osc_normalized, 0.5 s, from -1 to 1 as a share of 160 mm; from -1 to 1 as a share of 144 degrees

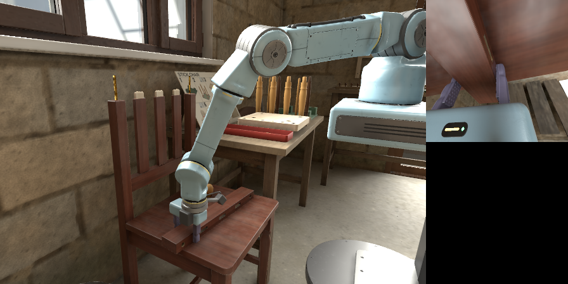R 464 371 463, 1 -1 -100, -99 12 -1, 61. Camera 115 872 892, 49 -83 -25, -86 -51 1

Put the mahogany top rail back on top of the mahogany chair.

[0.004, 0.003, -0.002, 0.003, -0.001, 0.003, 0.39]
